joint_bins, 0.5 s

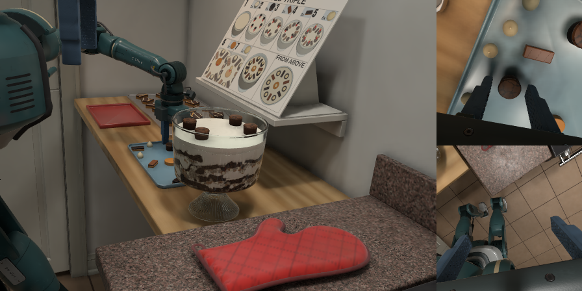R joints 158 61 -110 111 -43 116 -125, 280 -281 394, 0 1 -100, 0 -100 -1, 110. L joints 88 73 -100 109 -95 78 -109, 407 364 26, 0 0 -100, 57 -82 0, 46. Torso joints 400. Camera 391 -877 487, 12 93 -35, 99 -10 7

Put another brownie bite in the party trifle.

128 128 128 128 128 128 128 255 125 127 127 126 127 125 128 90 128
